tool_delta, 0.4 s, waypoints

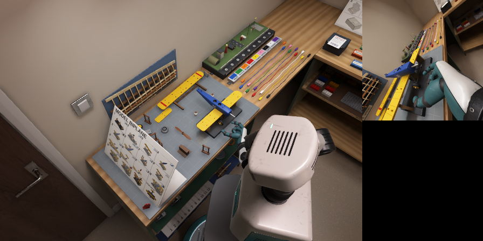R 201 1138 734, -72 22 66, 69 14 71, 45, tips 15 5 123, 15 88 124, 6 43 74, -10 40 66, -21 39 60. Base. Camera 2071, -3 82 57, 100 4 0

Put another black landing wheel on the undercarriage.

R527458503515515530487t500509487i500492487m500500500r500501500l500500500 B500500500
